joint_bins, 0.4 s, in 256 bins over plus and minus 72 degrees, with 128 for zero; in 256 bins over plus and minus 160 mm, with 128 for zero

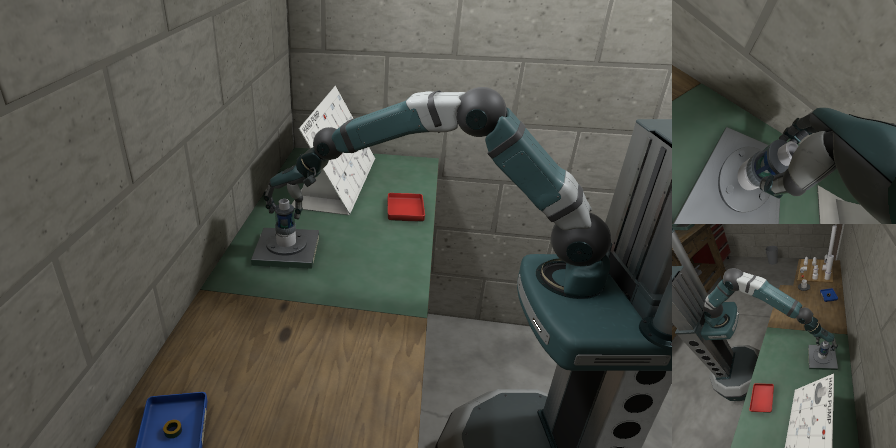R joints 23 38 78 24 1, 708 -258 886, 4 -1 -100, 91 -40 4, 56, tips 15 11 125, 22 82 125, 4 82 125. Torso joints 485. Base. Camera 566 937 1572, 1 -85 -52, -100 -1 0

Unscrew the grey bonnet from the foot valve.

131 120 154 92 200 123 128 133 128 128 124 128 128 124 128 128 128 128 128
